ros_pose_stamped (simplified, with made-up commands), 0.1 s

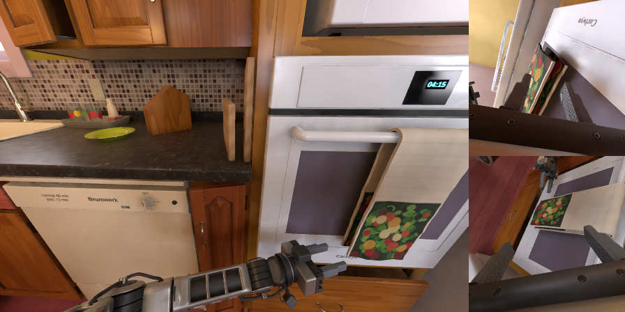R 341 -515 1005, 34 62 -71, 42 57 71, 110. L 447 -195 693, 39 -92 0, 91 38 -17, 49. Head 10 24. Camera 131 16 1114, 90 16 -41, 17 -98 0
right_pose: {position: {x: 0.3414, y: -0.5149, z: 1.0053}, orientation: {x: 0.268, y: 0.884, z: 0.375, w: 0.078}}
right_gripper: {position: 0.1100}
left_pose: {position: {x: 0.4473, y: -0.1946, z: 0.6932}, orientation: {x: 0.338, y: 0.620, z: -0.443, w: 0.553}}
left_gripper: {position: 0.0490}
head: {pan: 0.175, tilt: 0.420}

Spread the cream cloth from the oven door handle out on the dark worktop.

right_pose: {position: {x: 0.3414, y: -0.5150, z: 1.0052}, orientation: {x: 0.268, y: 0.884, z: 0.375, w: 0.078}}
left_pose: {position: {x: 0.4502, y: -0.2053, z: 0.6933}, orientation: {x: 0.338, y: 0.621, z: -0.442, w: 0.552}}
head: {pan: 0.175, tilt: 0.418}
